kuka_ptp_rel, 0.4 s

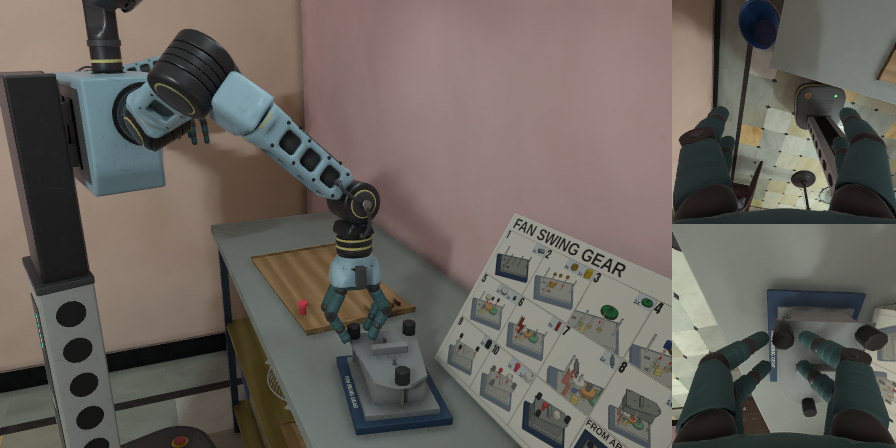R joints 24 115 -67 104 101 -48 17, 256 -586 97, -3 -8 -100, 91 -41 0, 30, tips 18 -23 131, 19 23 131, -19 23 131, -19 -22 130. L joints 113 89 -96 129 -78 103 -48, 342 334 298, 0 0 -100, 0 -100 0, 112, tips 19 66 131, 19 -66 131, -19 -66 131, -19 66 131. Torso joints 742. Base. Camera -240 -1246 555, 54 78 -31, 82 -57 -1

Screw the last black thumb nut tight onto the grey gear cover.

R: PTP_REL {A1 3.98, A2 -0.48, A3 -2.53, A4 0.20, A5 0.09, A6 2.34, A7 -47.95}
R: GRIP(29.7)
